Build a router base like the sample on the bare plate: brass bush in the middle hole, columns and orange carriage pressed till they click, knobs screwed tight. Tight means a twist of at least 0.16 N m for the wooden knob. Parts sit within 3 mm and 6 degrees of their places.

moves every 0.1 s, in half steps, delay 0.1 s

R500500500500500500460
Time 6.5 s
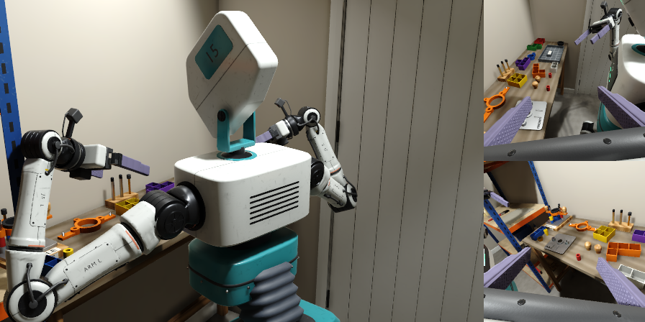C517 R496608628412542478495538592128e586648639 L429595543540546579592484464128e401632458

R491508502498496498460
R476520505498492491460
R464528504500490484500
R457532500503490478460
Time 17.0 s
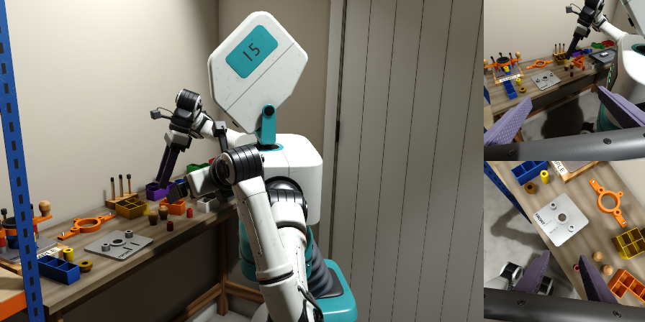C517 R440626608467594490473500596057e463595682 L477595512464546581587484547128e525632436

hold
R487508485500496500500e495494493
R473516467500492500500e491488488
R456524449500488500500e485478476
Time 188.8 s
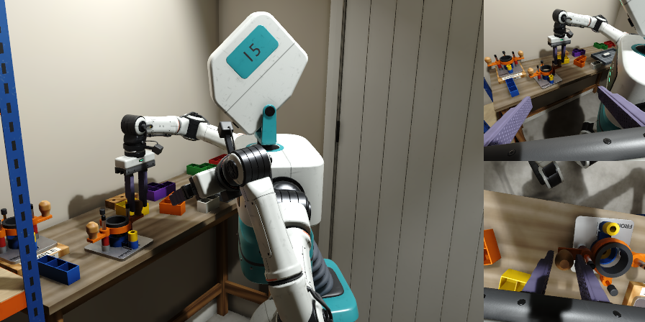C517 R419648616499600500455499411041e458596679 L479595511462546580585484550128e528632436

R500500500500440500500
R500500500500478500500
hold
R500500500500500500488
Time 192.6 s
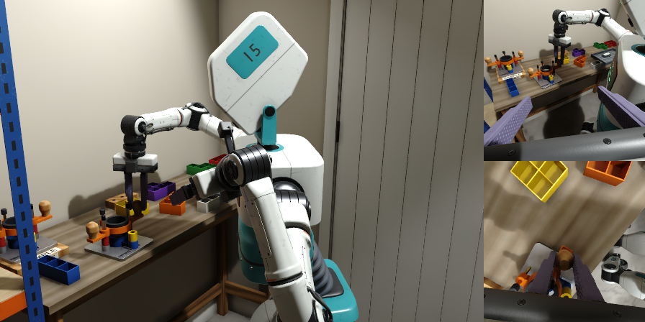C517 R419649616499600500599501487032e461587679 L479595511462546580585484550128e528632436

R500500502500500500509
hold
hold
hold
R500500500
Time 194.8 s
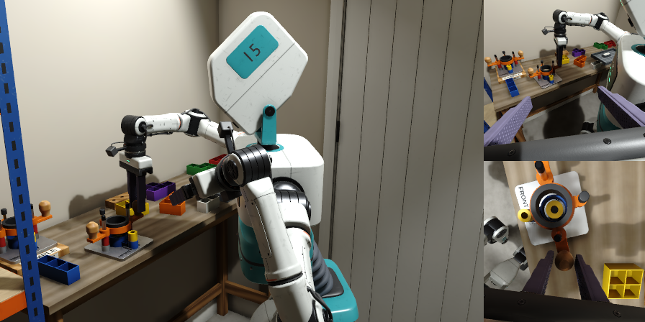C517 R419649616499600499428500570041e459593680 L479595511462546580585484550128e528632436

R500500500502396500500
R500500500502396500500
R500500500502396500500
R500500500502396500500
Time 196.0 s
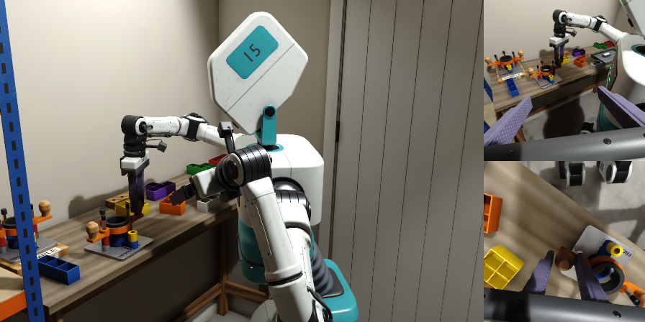C517 R419649616498600499489499401041e458597679 L479595511462546580585484550128e528632436

R500500500500500500488
R500500500
hold
hold
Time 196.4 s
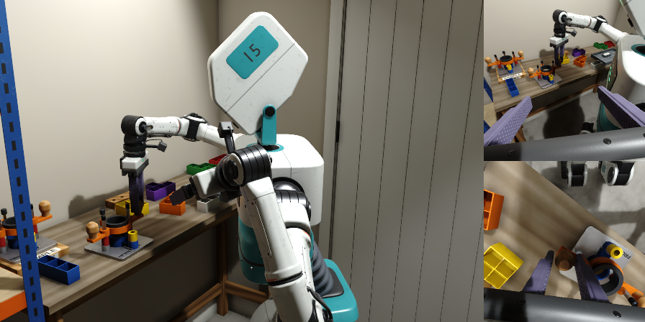C517 R419649616499600499491499400035e458597679 L479595511462546580585484550128e528632436

R500500500500508500500
R500500500500544500500
R500500500500584500500e502490500
R500500500498604500500
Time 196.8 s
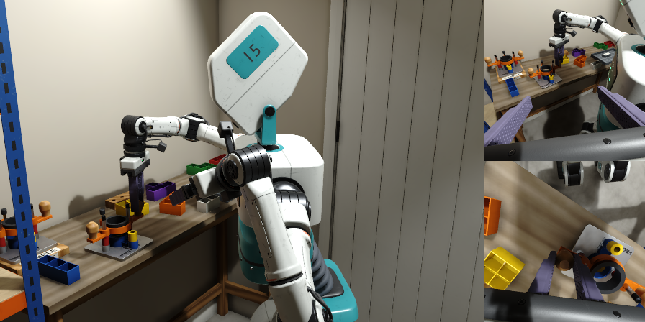C517 R419649616498600500477499403032e458597679 L479595511462546580585484550128e528632436

R500500500498606500500
R500500500498606500500
R500500500498608500500e502492500
R500500500498608500500
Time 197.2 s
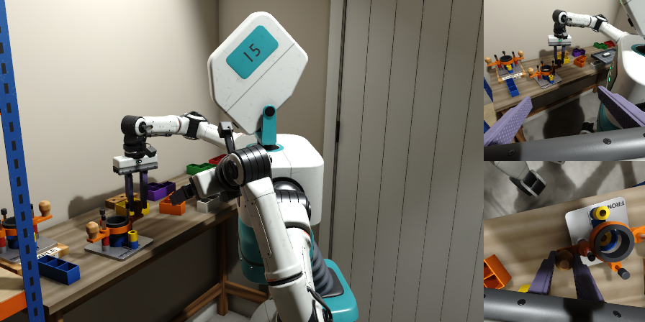C517 R419649616499600500415499448032e458595679 L479595511462546580585484550128e528632436

R500500500498606500500
R500500500498606500500e505488503
R500500500498606502500
R500500500498608502500
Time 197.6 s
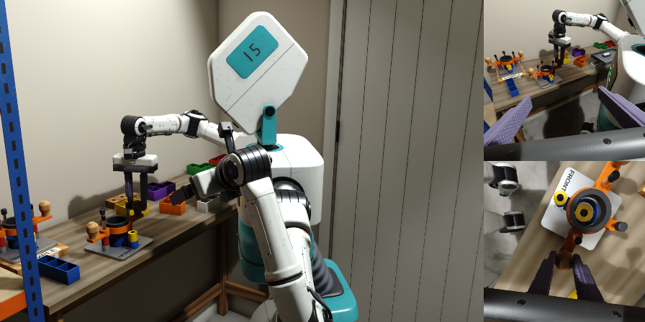C517 R419649616499600500403499526032e459593679 L479595511462546580585484550128e528632436

R500500500498608500500
R500500500498606500500
R498500500498606500500
R498500500498606500500e504488501
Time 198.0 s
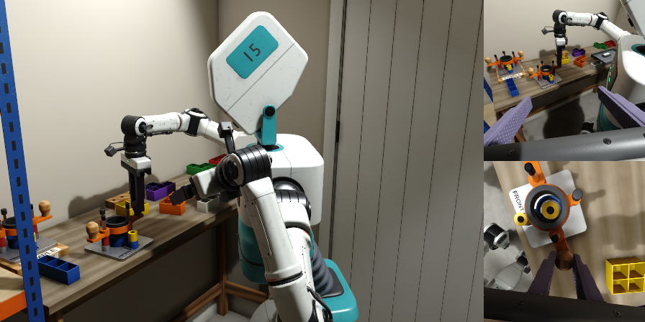C517 R419649616499600500452499588032e459592679 L479595511462546580585484550128e528632436

R498500500498606500500
R498500500498608502500
R498500500498608502500
R500500500496606499500e506486501
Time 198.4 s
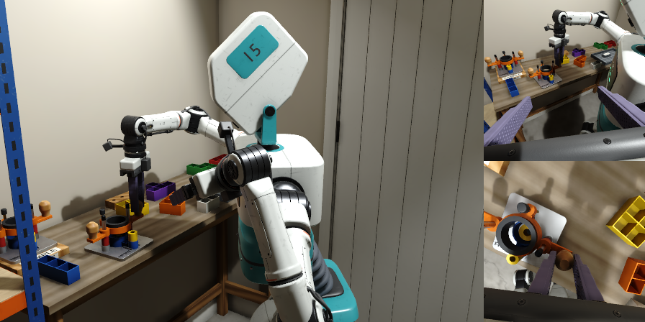C517 R419649616499600500530500596032e460590679 L479595511462546580585484550128e528632436

R500500500496606499500
R500500500498608502500
R500500500498600502500
R500500500498562500500
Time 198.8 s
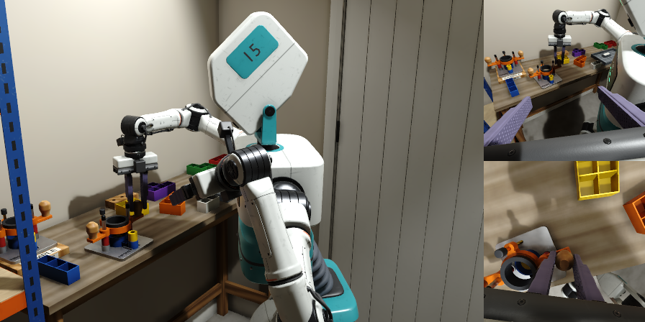C517 R419649616499600500589501545033e461587679 L479595511462546580585484550128e528632436

R500500500500524500500
hold
R500500500500502500490
hold
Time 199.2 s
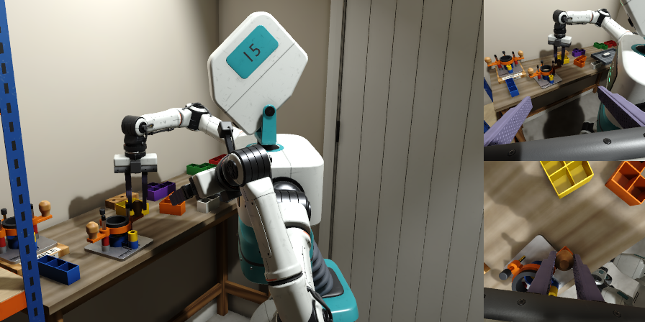C517 R419649616498600500598502519033e461587679 L479595511462546580585484550128e528632436

hold
hold
R500500500500504500500
R500502500500518500500
R500504500500534500500
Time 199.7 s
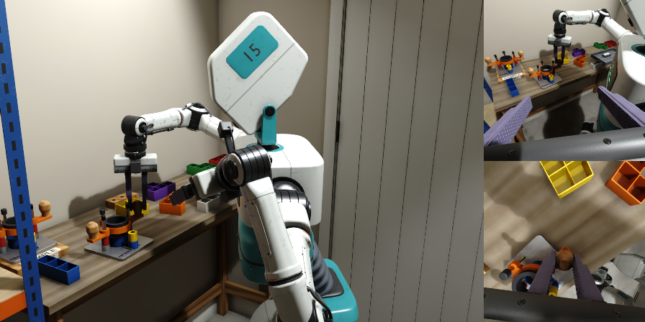C517 R419649616498600500598502519032e461587679 L479595511462546580585484550128e528632436

R498504502498544500500
R498502500498542500500
R498502500500528500500
R498500500
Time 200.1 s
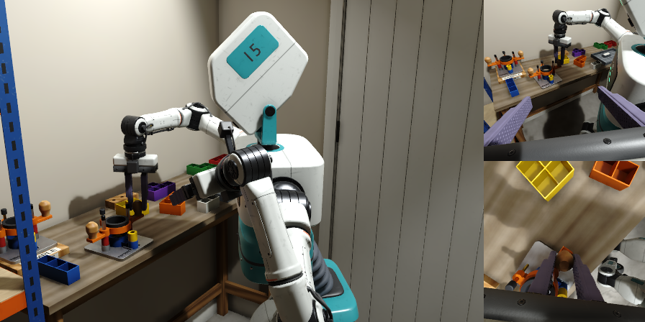C517 R420649616499600500600501493032e461587679 L479595511462546580585484550128e528632436

hold
hold
R498500502500504500514
hold
hold
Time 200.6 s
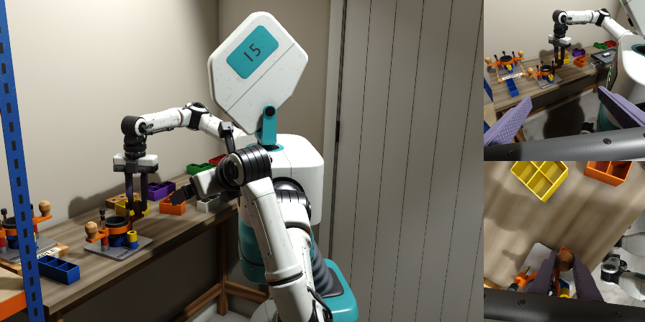C517 R420649616499600500599501489032e461586679 L479595511462546580585484550128e529632436

hold
R500496500
R500478500
R500456500
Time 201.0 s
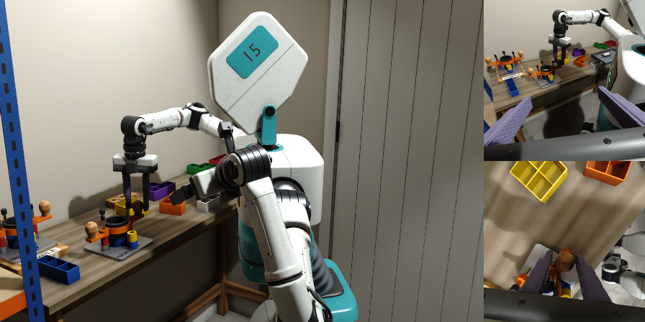C517 R419649616499600500599501487046e461586679 L479595511462546580585484550128e528632436

R500430500
R502414498500496502500
R508420500501484504500e510464492
R516438504503470507500
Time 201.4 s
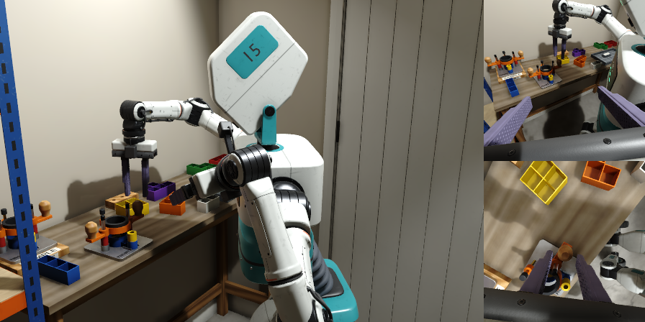C517 R419635616498600500599502488046e462581678 L479595511462546580585484550128e528632436

R523458505506454512500
R531472507507438516500
R536478506508428518500
R538478505508424518500
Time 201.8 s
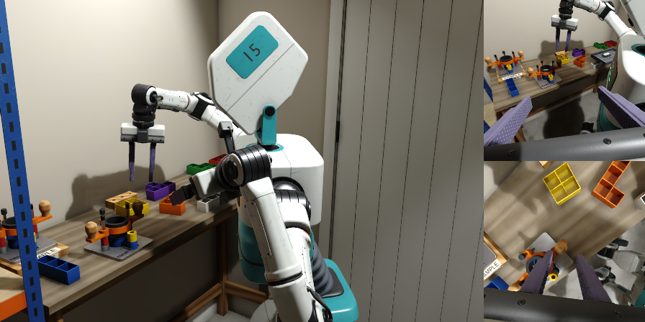C517 R424624617489599501597510522046e466578680 L479595511462546580585484550128e528632436

R536480504507428516500
R534482504507436514500
R526486502506452510500
R516490500503468507500e518500512
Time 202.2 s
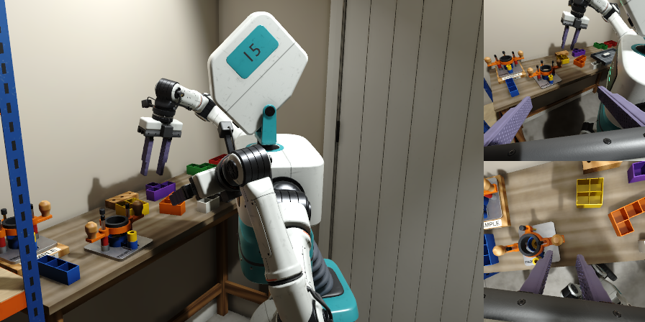C517 R432620618476597497570519569046e472580686 L479595511462546580585484550128e528632436

R508494500502484502500
R502498500
hold
hold
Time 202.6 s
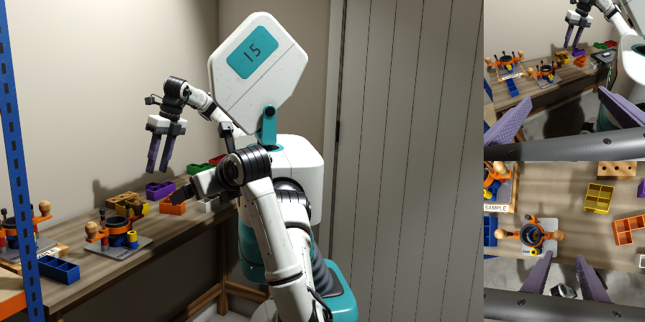C517 R435618618474596495558520579046e474580688 L479595511462546580585484550128e528632436

hold
hold
hold
hold
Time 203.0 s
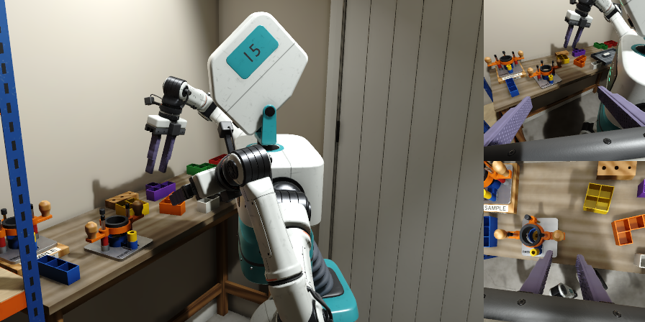C517 R435619618474596495558520579046e474580688 L479595511462546580585484550128e528632436

hold
hold
hold
hold
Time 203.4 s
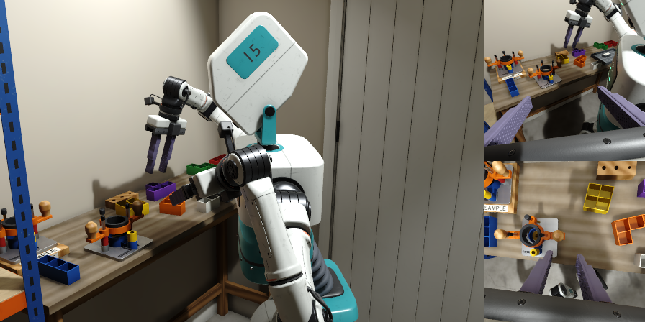C517 R435619618474596495558520579046e474580688 L479595511462546580585484550128e528632436

done
